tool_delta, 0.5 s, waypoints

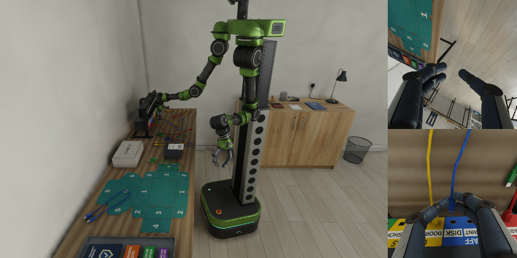R -328 840 1836, -11 99 -1, 3 0 -100, 7, tips 0 -15 145, 12 9 146, -12 11 147. L 141 715 946, -24 88 -41, 93 33 16, 22, tips 0 20 146, 12 -19 147, -12 -19 147. Base. Camera 1706, 0 46 89, 100 1 0

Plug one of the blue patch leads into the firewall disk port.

R482498502494500493493t500508497i500495498m500492497 L500500500500500500499t500500500i500500500m500500500 B500500500
